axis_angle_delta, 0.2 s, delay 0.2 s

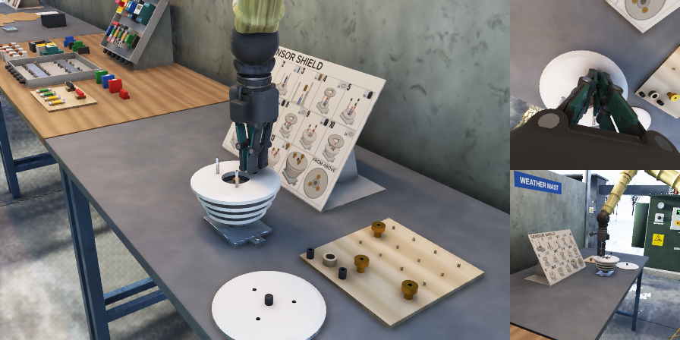R 659 -357 135, 0 0 -100, -20 -98 0, 7. Camera -137 -812 555, 78 44 -43, 49 -87 0

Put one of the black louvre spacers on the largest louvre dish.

position: 0.0 -0.1 0.0; rotation: -0.95 -0.32 -0.01 0.1; gripper: 1.7
